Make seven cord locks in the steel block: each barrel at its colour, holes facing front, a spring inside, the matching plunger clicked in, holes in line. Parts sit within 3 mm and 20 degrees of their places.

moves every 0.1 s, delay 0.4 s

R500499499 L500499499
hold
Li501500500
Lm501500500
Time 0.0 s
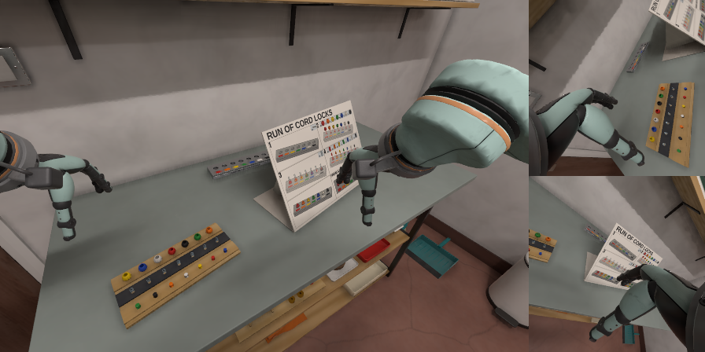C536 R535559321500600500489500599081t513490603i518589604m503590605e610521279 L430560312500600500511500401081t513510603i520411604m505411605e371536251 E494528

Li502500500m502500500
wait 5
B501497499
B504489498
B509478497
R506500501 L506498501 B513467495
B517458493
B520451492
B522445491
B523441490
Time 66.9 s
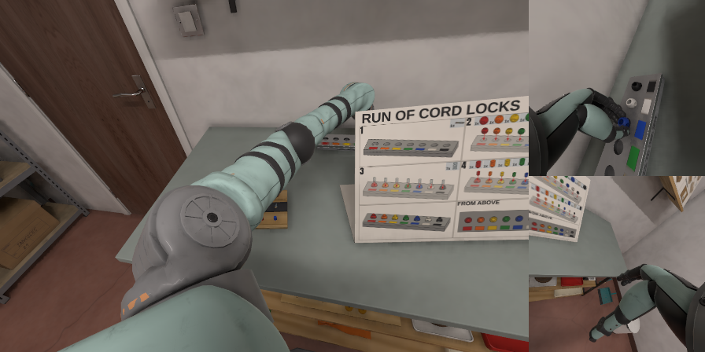C543 R600556230500600500588500547081t513490603i518589604m503590605e590518144 L571617415500600499425500433013t512474605i521448606m506448605e502567347 E562539

Lt500504500
hold
Lt500502500
L498495498t500501500
L498489498t500499500i501499500
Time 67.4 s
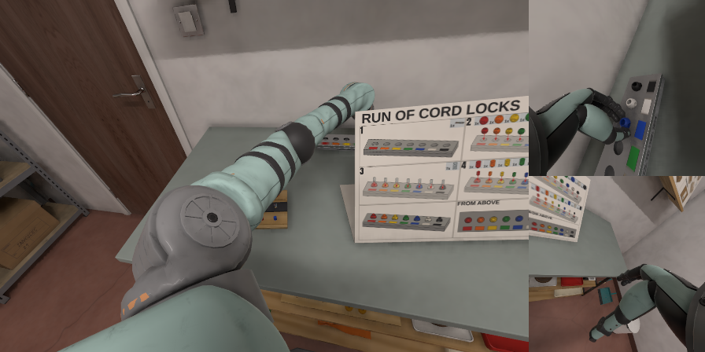C543 R600556230500600500588500547081t513490603i518589604m503590605e590518144 L571617415500600499425500433021t512477605i521444606m506444605e502567347 E562539

L493484496i500499500
L484481491t501498500i499500500
L473483484500499500500m500501500
L462489478
L455495475
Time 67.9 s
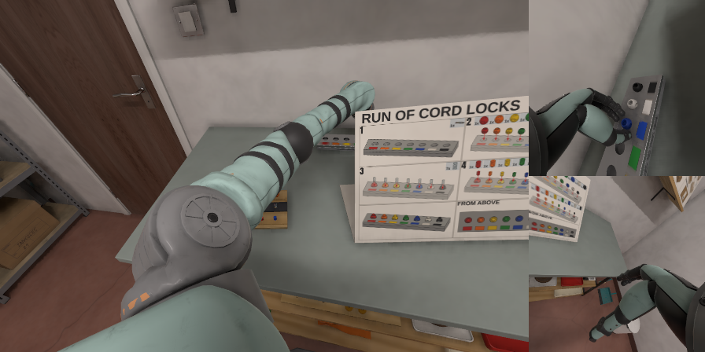C543 R600556230500600500588500547081t513490603i518589604m503590605e590518144 L571615415500600500425500433023t512479605i521444606m506444605e501567348 E562539

L454498474
L454498474
L454498473
L454499473e449473495
L454499474e452466492
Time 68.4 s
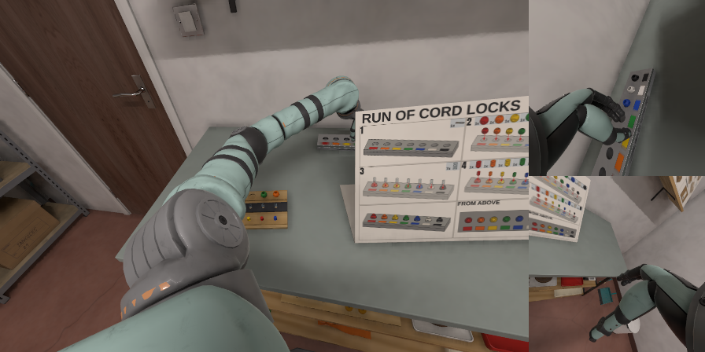C543 R600556230500600500588500547081t513490603i518589604m503590605e590518144 L555609406500600501426501432021t512477605i520444606m506444605e474571353 E562539

L454498474499499500500e457462489
Re501501501 L454499473e460465485
Re501501501 L456499472498500501500e461481481
Re501501500 L455499472e458503476
L454499473
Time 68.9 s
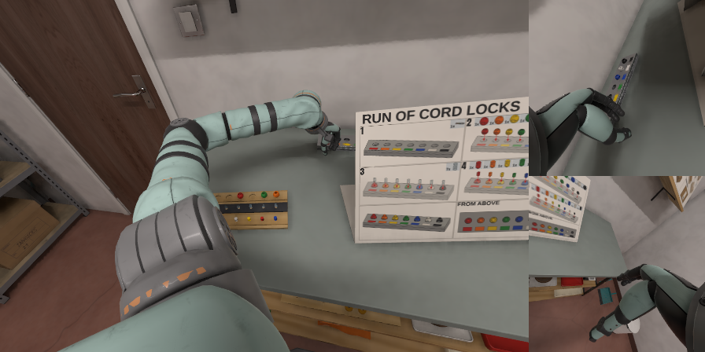C543 R600556230500600500588500547081t513490603i518589604m503590605e590518144 L528609391501600501426501432021t513477605i520444606m506445605e438554349 E562539

L454498475
L454498475
L454499475
L458501477
L464503480500499501500e475515462
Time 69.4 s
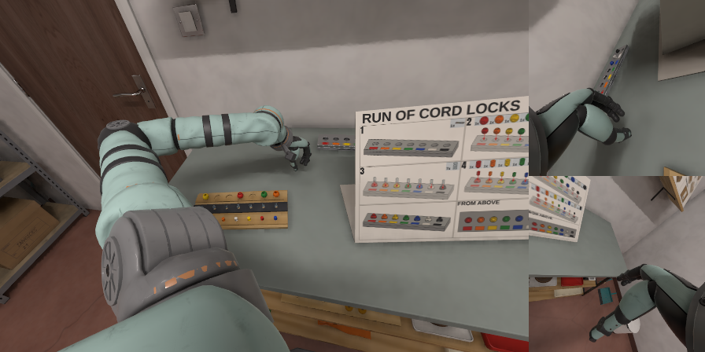C543 R600556230500600500588500547081t513490603i518589604m503590605e590518145 L506609377501600500427500432021t513477605i520444606m506445605e419554338 E562539

L475506485e485520470
L487510492e493515483
L495509497
hold
hold
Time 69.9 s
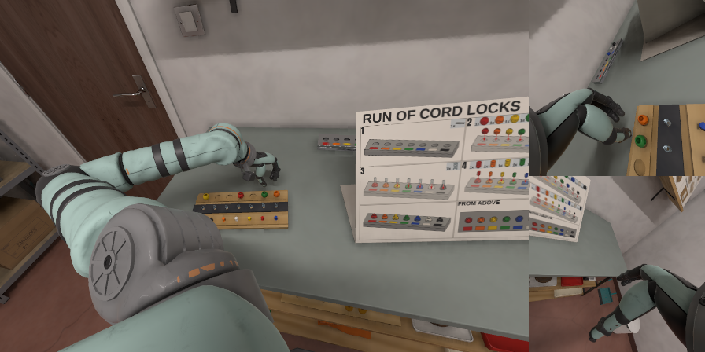C543 R600556230500600500588500547081t513490603i518589604m503590605e591518145 L483610364500600500427500431021t513477605i520444606m506445605e400563313 E562539

hold
hold
hold
L500499500
L500499501
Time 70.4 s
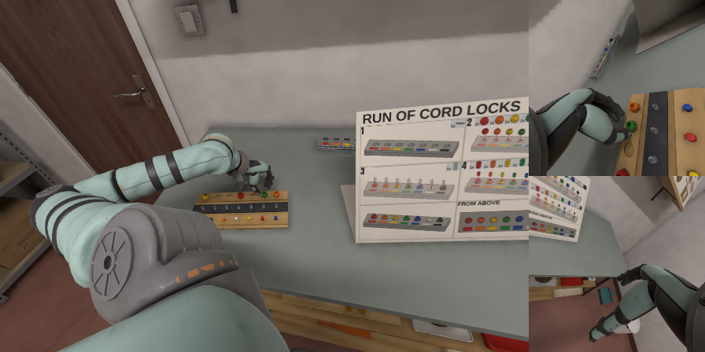C543 R600556230500600500588500547081t513490603i518589604m503590605e591518145 L481614363500600500427500431021t513477605i520444606m506445605e399565312 E562539

hold
hold
hold
L500501498
L500505498
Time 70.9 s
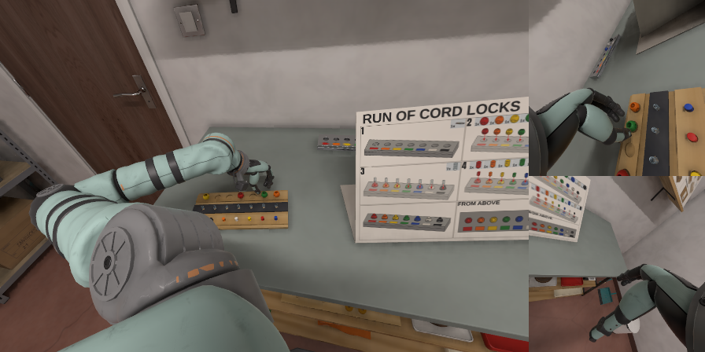C543 R600556230500600500588500547081t513490603i518589604m503590605e591518145 L481614363500600500427499431021t513477605i520444606m506445605e399565312 E562539

L500508498
L500508498
L499507499
L499505499501501499500
hold
L500500499500500500500
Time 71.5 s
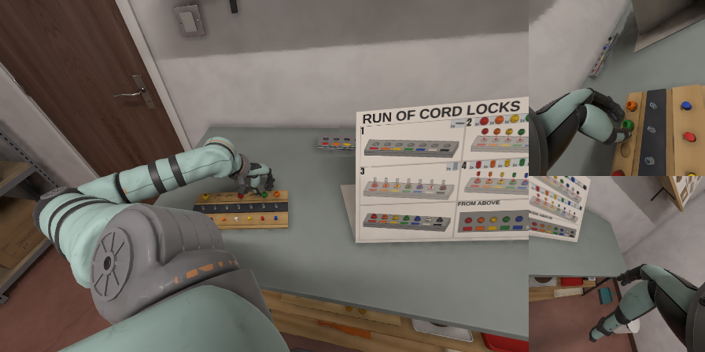C543 R600556230500600500588500547081t513490603i518589604m503590605e591518145 L481617363500600500427500431021t513477605i520444606m506445605e400567312 E562539

L500499499
hold
Lt500497500i500504500m500503500
Lt500494500i500507500m500505500
Lm500505500
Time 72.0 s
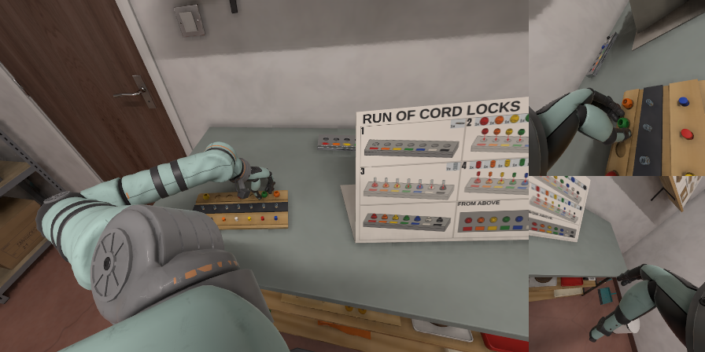C543 R600556230500600500588500547081t513490603i518589604m503590605e591518145 L481619363500600500427500432021t513477605i520444606m506445605e400569311 E562539

Lt500494500i500507500m500506500
Lt500498499i500502499m500501499
hold
hold
hold
L499498499
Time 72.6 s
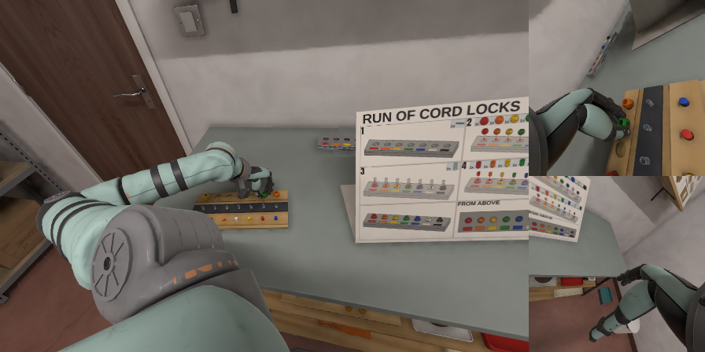C543 R600556230500600500588500547081t513490603i518589604m503590605e591518145 L481619363500600500427500432012t512474605i520449606m506449606e400569311 E562539

L499497499
L499495499
L500490499
L502484500
L509480505500501500500
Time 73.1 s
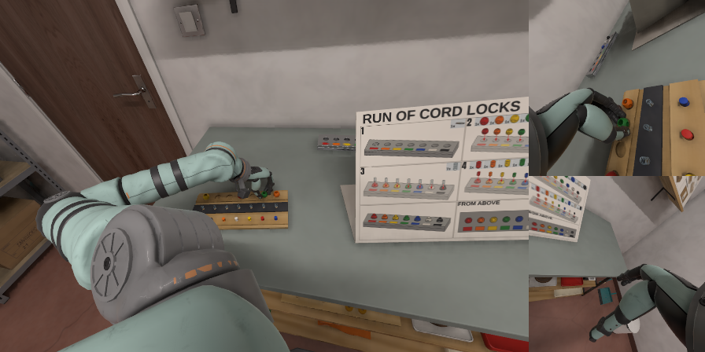C543 R600556230500600500588500547081t513490603i518589604m503590605e591518145 L481619363500600500427500432013t512474605i520449606m506449605e400569311 E562539

L518479512500502500500
L531484520500503500500
L540491526500504500500
L544495528501504500500
L545497528501504499500
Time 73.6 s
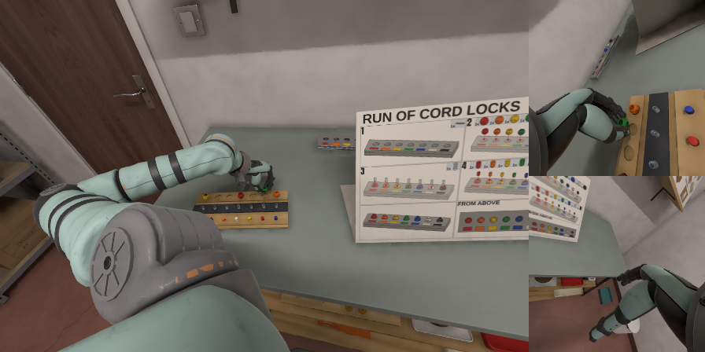C543 R600556230500600500588500547081t513490603i518589604m503590605e591518145 L483613364500600500426500432013t512474605i520449606m506449605e400565314 E562539

L544498527500504499500e543490535
L544498528501504499500
L544497529501504499500
L543497529501504499500
L544497529501504499500e547523518
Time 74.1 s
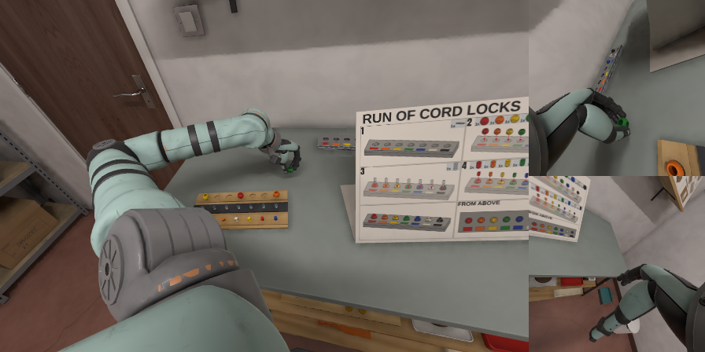C543 R600556230500600500588500547081t513490603i518589604m503590605e591518145 L504609378500600499422499438013t512474605i520449606m506449605e417558336 E562539

L545498528501504499500e551533514
L546498528501504499500
L546498527502504499500
L546499526502504499500
L545499526501505500500
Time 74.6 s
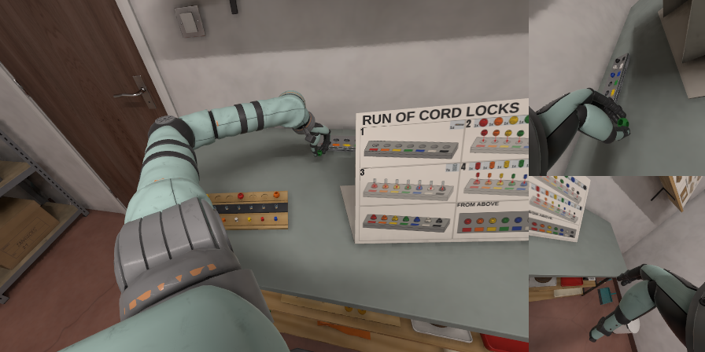C543 R600556230500600500588500547081t513490603i518589604m503590605e591518145 L528609395500600499417499444013t512474605i520449606m506449605e443559351 E562539

L541500523501505500500
L534502518502504500500
L521506510502503500500
L510508502502503500500
L503505499
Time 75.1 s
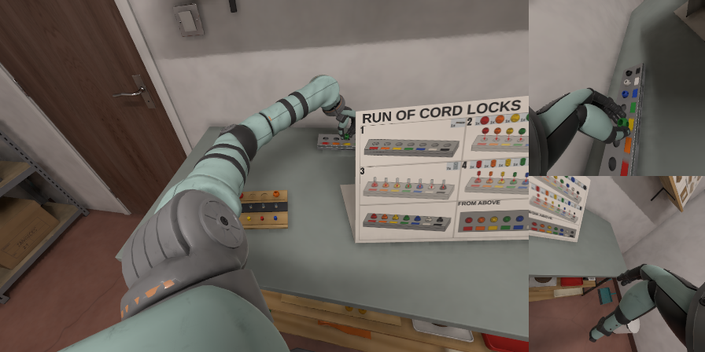C543 R600556230500600500588500547081t513490603i518589604m503590605e590518144 L554609412500600498413499451013t512474605i520449606m506449605e484568353 E562539

hold
hold
hold
hold
hold
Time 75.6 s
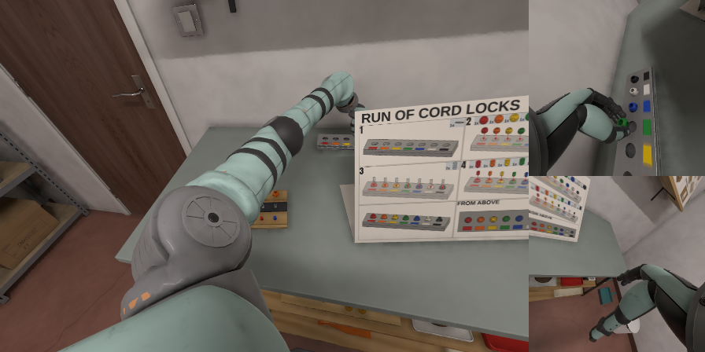C543 R600556230500600500588500547081t513490603i518589604m503590605e590518144 L562612417500600500410500455013t512474605i520449606m506449605e497565350 E562539

L499498497
hold
L498498497
hold
hold
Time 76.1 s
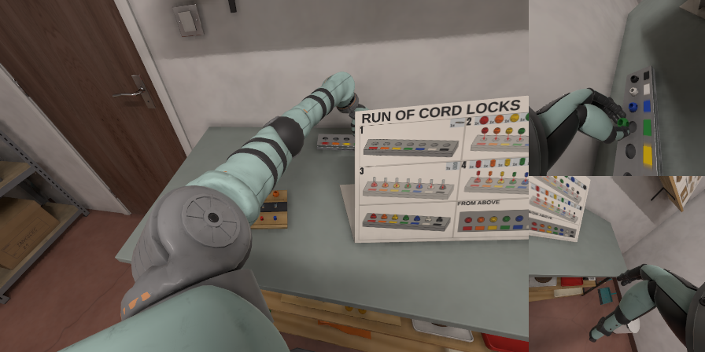C543 R600556230500600500588500547081t513490603i518589604m503590605e590518144 L562612417500600500411500455013t512474605i520449606m506449605e497565350 E562539

hold
L499502498
L500507497
L499508497
L499507498
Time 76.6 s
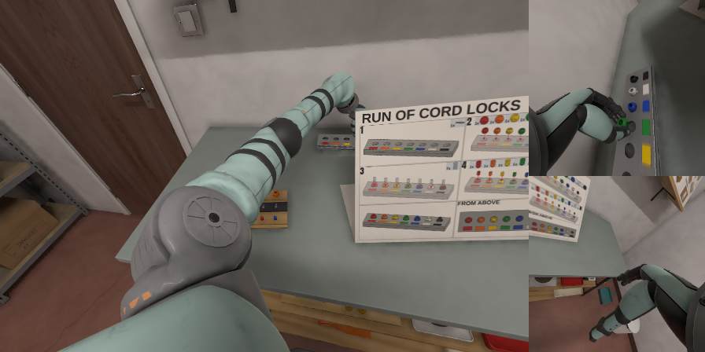C543 R600556230500600500588500547081t513490603i518589604m503590605e590518144 L562612417500600500411500455013t512474605i520449606m506449605e496566350 E562539

L499504498
hold
hold
Lt501498500
Lt500499500i500501500
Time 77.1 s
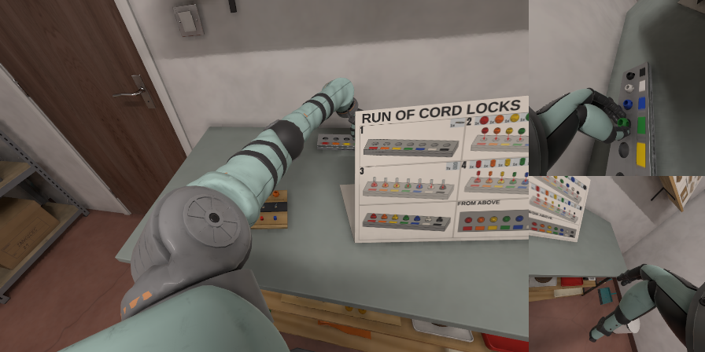C543 R600556230500600500588500547081t513490603i518589604m503590605e590518144 L562617417500600500410500455013t512474605i520449606m506449605e498567349 E562539

Lt500501500i500499500m500499500
Lt500502500i500498500m500498500
Lt500503500i500498500m500497500
Lt500503500i500497500m500497500
Lt500503500
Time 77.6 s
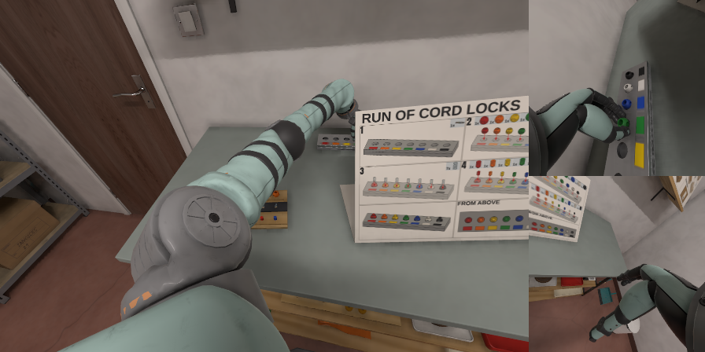C543 R600556230500600500588500547081t513490603i518589604m503590605e590518144 L562617417500600500410500455013t512474605i521449606m506448605e498567349 E562539

hold
L499497498t500502500
L499491498
L497484498t501500500i500498500
L486481494500502500500t501499500i500499500
L473481488500504500500
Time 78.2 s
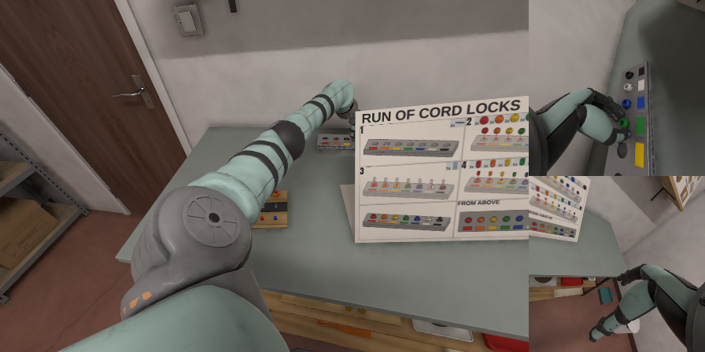C543 R600556230500600500588500547081t513490603i518589604m503590605e590518144 L562617417500600500410500455021t512478604i520445606m506445605e498567349 E562539

L460487483500506500500t500499500
L451494480499508500500
L448497479499509500500
L448498479499509500500
L448498478499508500500
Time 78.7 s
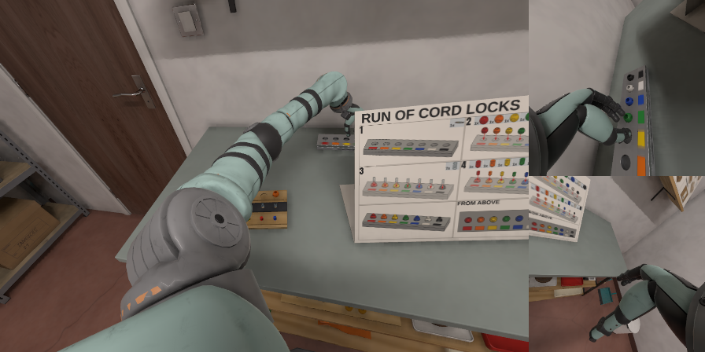C543 R600556230500600500588500548081t513490603i518589604m503590605e590518144 L552609412500600501408500460021t513478604i521444606m506445605e478570353 E562539

L448498478498508500500
L449498478498509500500
L449498479499509500500
L448499479499508500500
L448499479499508501500
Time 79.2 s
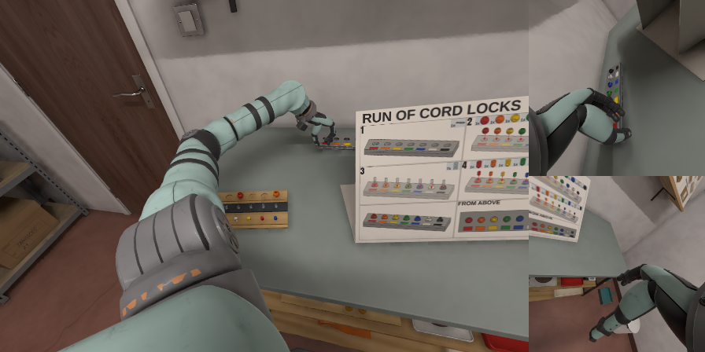C543 R600556230500600500588500548081t513490603i518589604m503590605e590518144 L527609402500600502404500473020t513477604i521444606m506445605e451568351 E562539

L449498479499508501500
L448498479499508500500
L448499479499509500500
L448499479499509501500
L448499479499508501500
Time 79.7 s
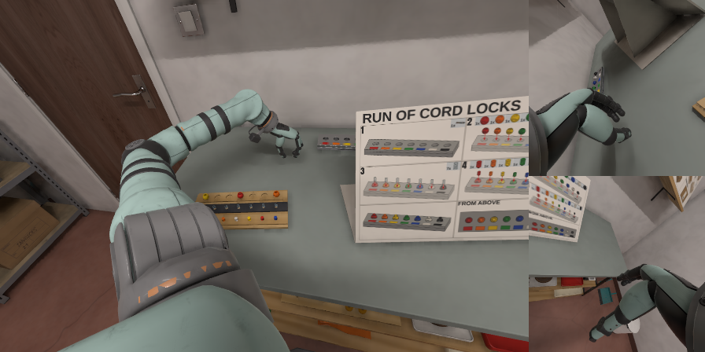C543 R600556230500600500588500547081t513490603i518589604m503590605e590518145 L497609390500600501401500490020t513477604i521444606m506445605e422565338 E562539

L448499479499508501500
L448498480499508500500
L449498480500508500500
L448499479500508501500
L449500479499509501500
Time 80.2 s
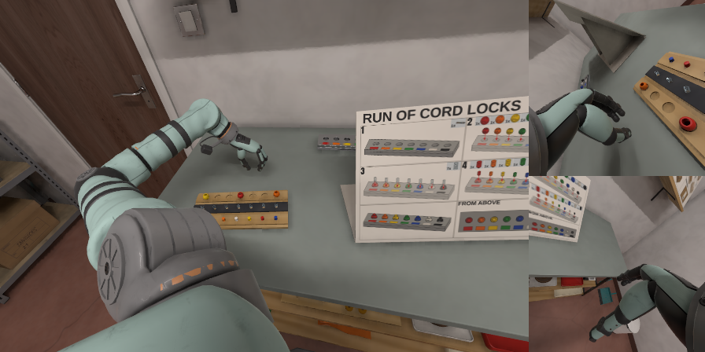C543 R600556230500600500588500547081t513490603i518589604m503590605e591518145 L472609379500600500400500504020t513477604i521444606m506445605e409567325 E562539

L455502482499509500500e490500480
L463504485499508500500e495508484
L476508490500506501500e499510491
L489510495500505501500
L496507498
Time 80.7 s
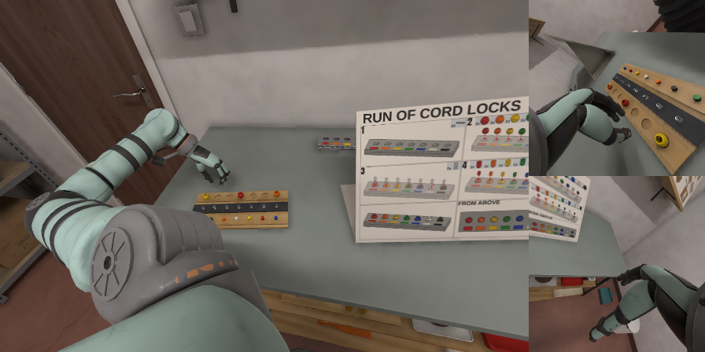C543 R600556230500600500588500547081t513490603i518589604m503590605e591518145 L444609369500600500402500520020t513477604i521444606m506445605e398566309 E562539

hold
hold
hold
hold
L500502499
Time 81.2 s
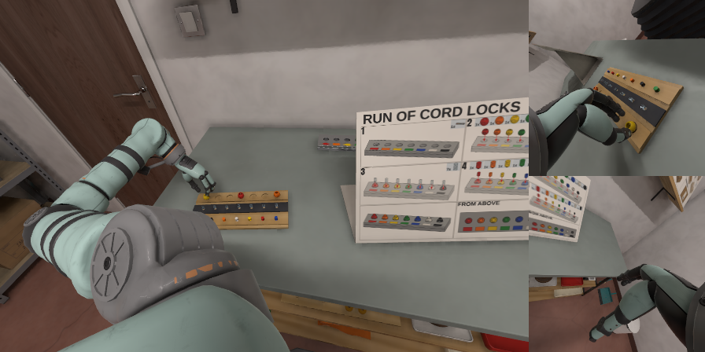C543 R600556230500600500588500547081t513490603i518589604m503590605e591518145 L436614365500600500404500528020t513477604i521444606m506445605e398570305 E562539

L500506499
L500508499
L500508499500501500500
L500507499
L499505499
L499502499
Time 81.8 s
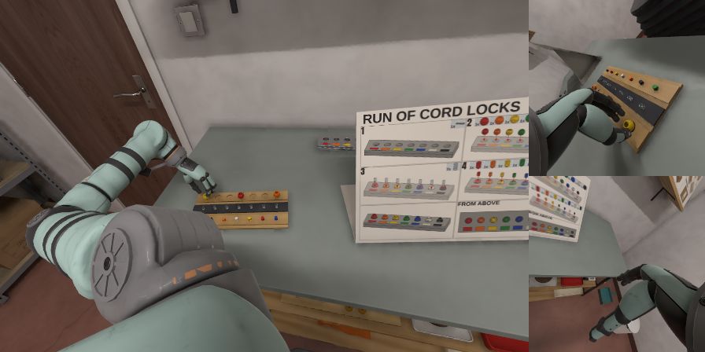C543 R600556230500600500588500547081t513490603i518589604m503590605e591518145 L436616365500600500404500528020t513477604i521444606m506445605e398571305 E562539

hold
hold
hold
hold
L500498499
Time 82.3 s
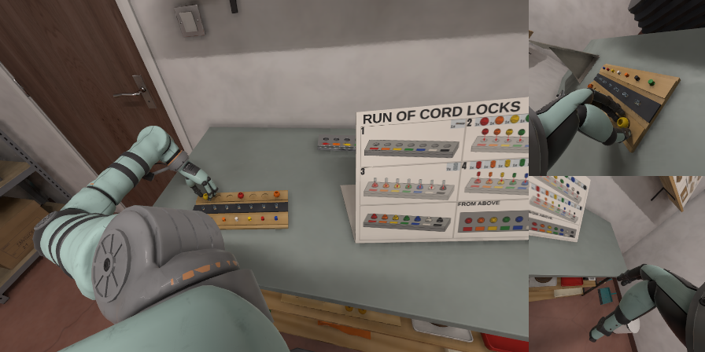C543 R600556230500600500588500547081t513490603i518589604m503590605e591518145 L436619365500600500404500529020t513477604i521444606m506445605e399574305 E562539

L500498500
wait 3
Lt500495500i499506500m500505500
hold
Lt500495500i500506500m500505500
Li500505500m500505500
Lt500501500i500501499m500505500
Lm500505500
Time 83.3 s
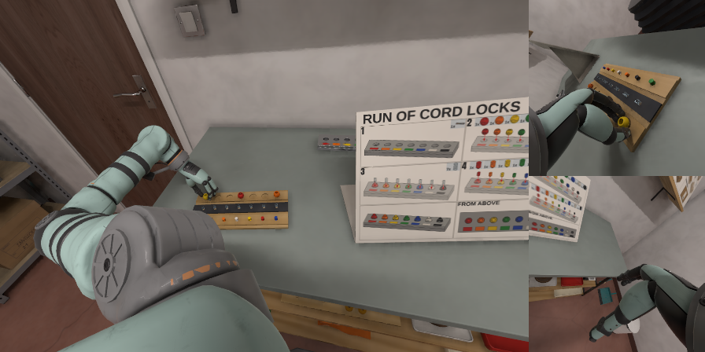C543 R600556230500600500588500547081t513490603i518589604m503590605e591518145 L436619366500600500404500529014t513474605i520448606m506448605e399574305 E562539

Lt500497499i500503499m500499500
hold
Li500504500
hold
Li499503499
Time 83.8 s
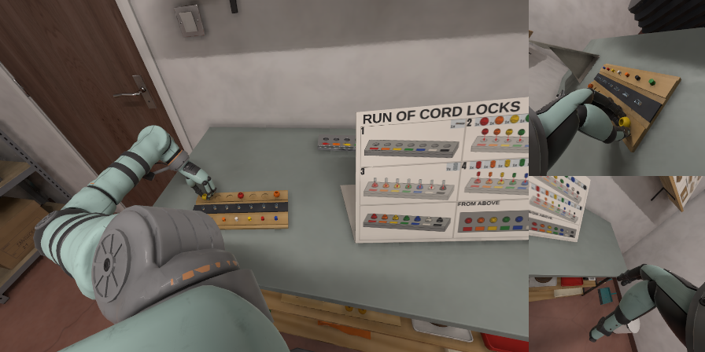C543 R600556230500600500588500547081t513490603i518589604m503590605e591518145 L436619366500600500404500529011t512475605i520450605m506453606e399574305 E562539

L500496499t502497500
L500492499
L500488498
L503484500500497499500
L510479504500492499500
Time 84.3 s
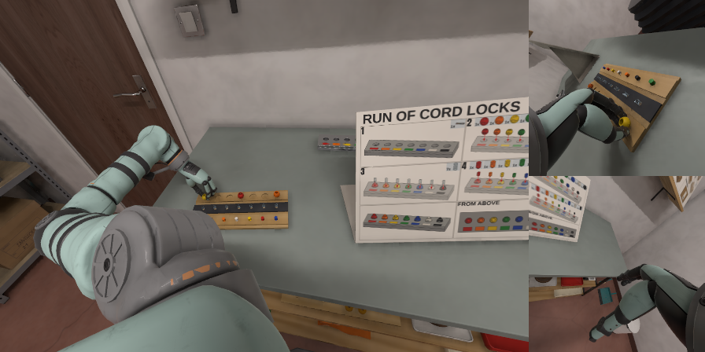C543 R600556230500600500588500547081t513490603i518589604m503590605e591518145 L436619366500600500404500529011t512474605i521451606m506451605e399574305 E562539

L521480508500488500500
L533486513500484500500
L540492517500482500500
L543496519500482500500e512510517
L544498519501482499500e513509518
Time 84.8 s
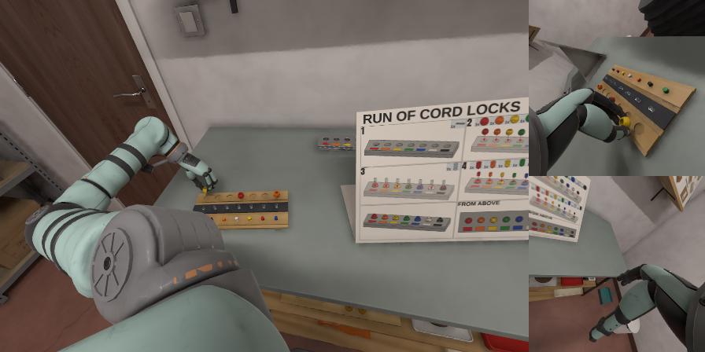C543 R600556230500600500588500547081t513490603i518589604m503590605e591518145 L442611368500600500402500519011t513474605i520451606m506451605e398570307 E562539

L545498518501481499500e513506518
L545497518501481499500
L544497518501481499500
L544498518501481500500
L545499518501481500500
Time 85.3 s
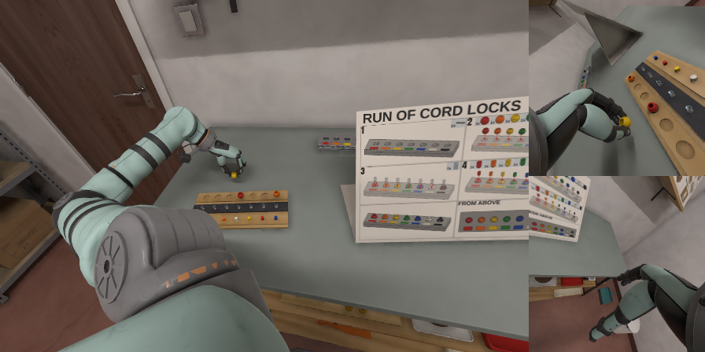C543 R600556230500600500588500547081t513490603i518589604m503590605e591518145 L462609377500600499401500488011t513474605i520451606m506451605e402572314 E562539

L545498519501481499500
L545498519501481499500e527493528
L544498518501481500500e531492528
L544498518501481500500
L544497519502481500500
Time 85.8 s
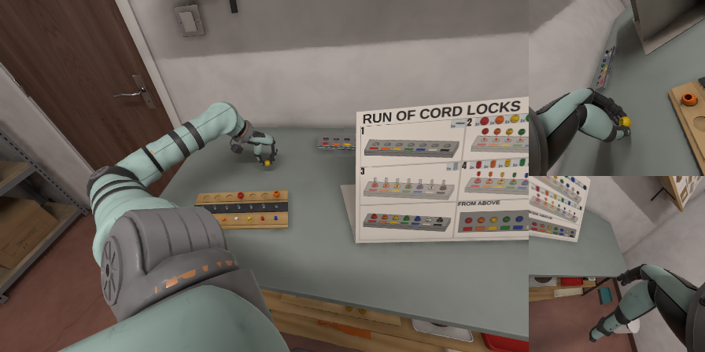C543 R600556230500600500588500547081t513490603i518589604m503590605e591518145 L487609388500600499411499454011t513474605i520451606m506451605e412570328 E562539

L544498519502481499500
L544497519501481499500e547506521
L544497519501481500500e552516517
L544497519501481500500
L545497519502481499500
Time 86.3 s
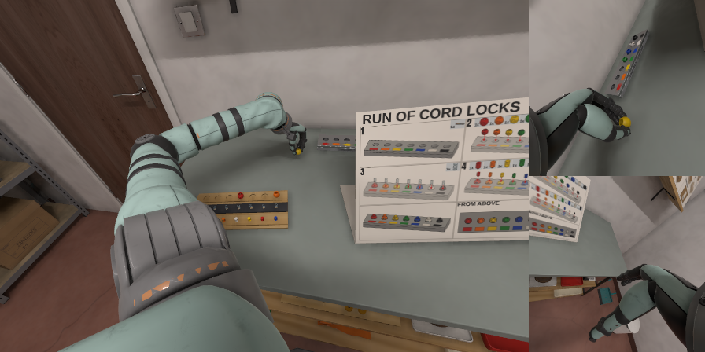C543 R600556230500600500588500547081t513490603i518589604m503590605e591518145 L512610399499600499433499426011t513474605i520451606m506451605e430564344 E562539

L545498518502481500500
L544498517501482500500
L541498515501482500500
L534500513502481500500
L524503508502483500500
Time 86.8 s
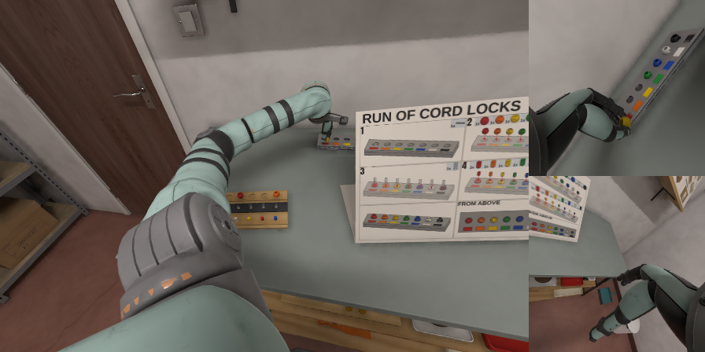C543 R600556230500600500588500547081t513490603i518589604m503590605e590518144 L535609411500600499464499407011t513474605i520451606m506451605e458570352 E562539

L512506502502486501500
L503506499502491501500
L500502499501496500500
hold
hold
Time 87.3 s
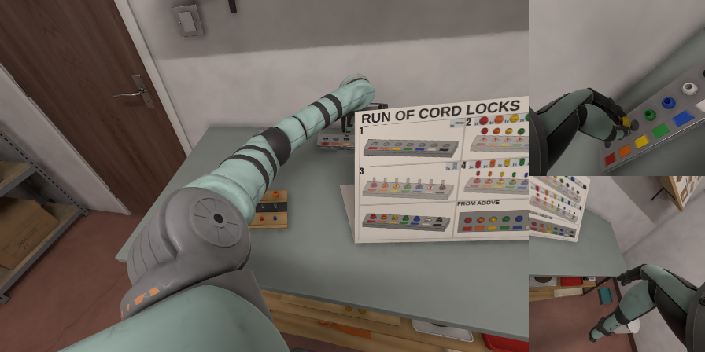C543 R600556230500600500588500547081t513490603i518589604m503590605e590518144 L553611419500600499497499400011t513474605i520451606m506451605e490571351 E562539

hold
L499500499502499505500
L497502500504497510500
L497503500504497510500
L498503499503498508500
L498503499
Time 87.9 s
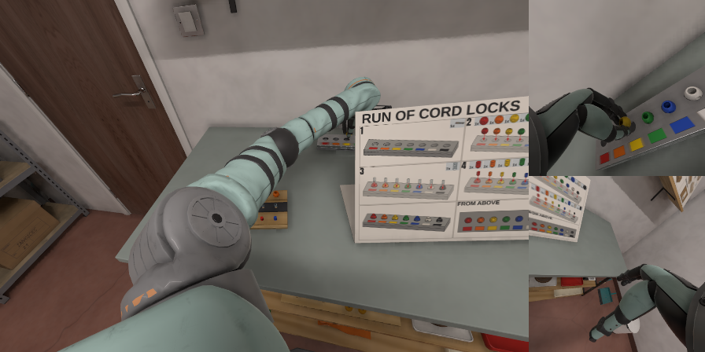C543 R600556230500600500588500547081t513490603i518589604m503590605e590518144 L554612419500600500503500400011t513474605i520451606m506451605e494571349 E562539

L498504499
L498504498
L498503498
hold
hold
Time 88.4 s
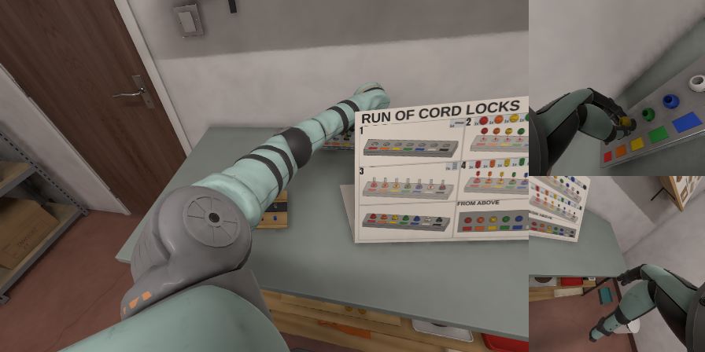C543 R600556230500600500588500547081t513490603i518589604m503590605e590518144 L552615419485599505506506400011t513474605i520451606m506451605e501570347 E562539

hold
Lt500498500
Lt500499500i500501500
Lt500501500i500499500
Lt500502500i500499500m500498500
